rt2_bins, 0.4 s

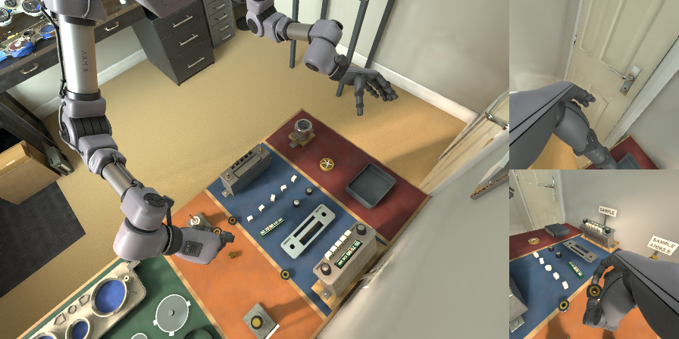R 440 -326 105, -22 41 -89, 92 40 -4, 13, tips 16 26 108, 22 63 110, 5 43 69, -12 41 61, -27 38 55. L 495 254 190, 79 -21 -58, -26 -97 -1, 96, tips 15 12 123, 26 -105 124, 5 -106 125, -16 -106 122, -40 -102 103. Base. Camera 681 -345 778, -41 28 -87, 67 73 -8

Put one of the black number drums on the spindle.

0 102 118 142 127 128 186 231 128 128 128 128 128 128 128 128 128 128 128 128 128 128 128 128 128 128 128 128 128 0 128 128 128 128 128 128 128 128 128 128 128 128 128 128 128 128 128 128
